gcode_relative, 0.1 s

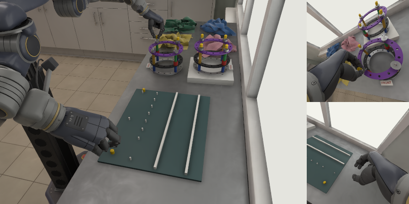R 378 -452 232, 3 34 -94, 100 -9 0, 24, tips 15 27 125, 24 66 125, 7 67 125, -10 40 66, -22 39 60. L 453 356 162, 1 0 -100, -97 -25 -1, 5, tips 15 -35 124, 24 -55 125, 7 -56 126, -10 -43 56, -22 -42 51. Base. Camera 548 -823 641, -9 78 -62, 100 8 -4

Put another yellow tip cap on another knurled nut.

T1 G91 G1 X0.0 Y0.0 Z0.0 A0.0 B0.0 C0.0 S24.4
T2 G91 G1 X-0.2 Y-0.2 Z2.0 A-0.3 B0.7 C0.0 S0.0
